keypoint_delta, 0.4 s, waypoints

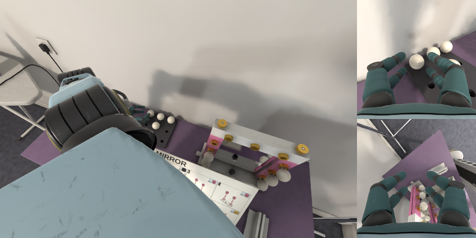R 484 421 -24, 0 100 -1, -84 0 -54, 39, tips 18 -27 131, 19 28 131, -19 27 131, -19 -27 131. L -184 675 490, 78 31 54, 57 0 -82, 42, tips 19 29 131, 19 -29 131, -19 -29 131, -19 29 131. Base. Head 52 56. Camera 1479, 0 83 56, 100 0 0

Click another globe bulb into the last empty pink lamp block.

R501500499496501498503501503t500500500i500500500m500500500r500500500 L520530512507480501501480507t500500500i500501500m500500500r500500500 B500500500 E499500
